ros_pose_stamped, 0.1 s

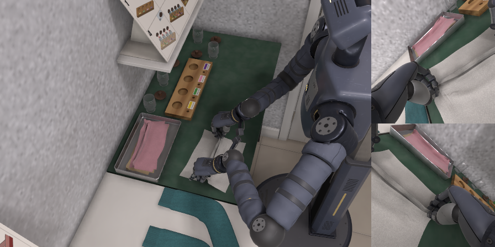R 419 -24 30, 2 -1 -100, 100 -9 2, 0, tips 15 41 125, 21 54 126, 4 54 126, -13 47 121, -27 49 109. L 452 179 41, 3 0 -100, -98 22 -3, 0, tips 17 -41 122, 21 -57 123, 4 -47 126, -12 -47 121, -27 -89 109. Base. Camera 320 950 1372, 15 -60 -79, -98 -18 -5
right_pose: {position: {x: 0.4191, y: -0.0239, z: 0.0304}, orientation: {x: 0.740, y: 0.673, z: 0.004, w: 0.009}}
right_gripper: {position: 0.0000}
right_thumb: {thumb_x: 0.0149, thumb_y: 0.0408, thumb_z: 0.1250}
right_index: {index_x: 0.0214, index_y: 0.0542, index_z: 0.1255}
right_middle: {middle_x: 0.0037, middle_y: 0.0537, middle_z: 0.1262}
right_ring: {ring_x: -0.0129, ring_y: 0.0470, ring_z: 0.1213}
right_little: {little_x: -0.0271, little_y: 0.0492, little_z: 0.1093}
left_pose: {position: {x: 0.4521, y: 0.1789, z: 0.0408}, orientation: {x: -0.624, y: 0.781, z: -0.010, w: 0.009}}
left_gripper: {position: 0.0000}
left_thumb: {thumb_x: 0.0171, thumb_y: -0.0406, thumb_z: 0.1220}
left_index: {index_x: 0.0209, index_y: -0.0572, index_z: 0.1233}
left_middle: {middle_x: 0.0038, middle_y: -0.0475, middle_z: 0.1260}
left_ring: {ring_x: -0.0121, ring_y: -0.0474, ring_z: 0.1213}
left_little: {little_x: -0.0275, little_y: -0.0888, little_z: 0.1093}
base: {forward: 0.0000, left: 0.0000, turn_left: 0.000}

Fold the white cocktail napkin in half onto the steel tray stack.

right_pose: {position: {x: 0.4200, y: -0.0241, z: 0.0409}, orientation: {x: 0.740, y: 0.673, z: 0.007, w: 0.011}}
right_thumb: {thumb_x: 0.0159, thumb_y: 0.0546, thumb_z: 0.1202}
right_index: {index_x: 0.0210, index_y: 0.0474, index_z: 0.1235}
right_middle: {middle_x: 0.0045, middle_y: 0.0490, middle_z: 0.1243}
right_ring: {ring_x: -0.0129, ring_y: 0.0469, ring_z: 0.1213}
right_little: {little_x: -0.0271, little_y: 0.0496, little_z: 0.1095}
left_pose: {position: {x: 0.4528, y: 0.1795, z: 0.0448}, orientation: {x: -0.624, y: 0.781, z: -0.009, w: 0.009}}
left_thumb: {thumb_x: 0.0161, thumb_y: -0.0436, thumb_z: 0.1209}
left_index: {index_x: 0.0210, index_y: -0.0572, index_z: 0.1232}
left_middle: {middle_x: 0.0040, middle_y: -0.0436, middle_z: 0.1239}
left_ring: {ring_x: -0.0122, ring_y: -0.0476, ring_z: 0.1214}
left_little: {little_x: -0.0270, little_y: -0.0896, little_z: 0.1091}
